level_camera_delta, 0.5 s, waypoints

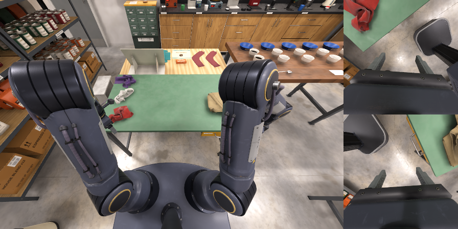R 406 572 277, -1 100 -1, 48 1 88, 85. L -362 591 323, 0 100 0, 78 0 -62, 85. Base. Head 0 55. Camera 1592, 0 82 57, 100 0 0

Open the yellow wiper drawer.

R462635515528451538500 L500500500500500500500 B500500500
